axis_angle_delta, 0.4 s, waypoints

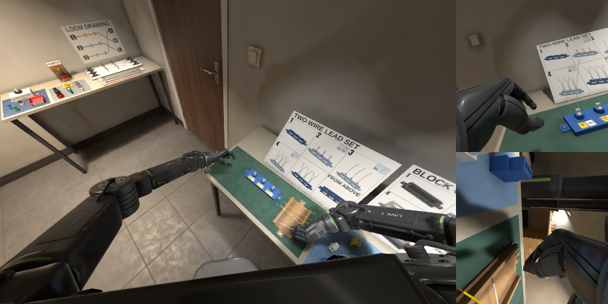R 242 -279 43, 45 57 -69, -76 65 4, 0, tips 12 35 105, 14 43 105, 5 37 61, -8 34 54, -18 33 49. L 561 -76 94, -7 -68 -73, -65 58 -48, 8, tips 13 -24 105, 13 -54 105, 5 -37 62, -8 -34 55, -18 -33 50. Base. Camera 129 -10 695, 63 -7 -77, -11 -99 0

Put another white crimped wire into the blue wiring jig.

right position: 0.0 -0.1 -0.5; rotation: 0.85 -0.37 0.38 0.1; thumb: 0.0 0.2 -0.1; index: 0.0 -0.1 0.0; middle: 0.0 0.0 0.0; ring: 0.0 0.0 0.0; little: 0.0 0.0 0.0
left gripper: 0.9; thumb: 0.1 0.0 0.0; index: 0.0 0.0 0.0; middle: 0.0 0.0 -0.1; ring: 0.0 0.0 0.0; little: 0.0 0.0 0.0
base: 0.0 0.0 0.0
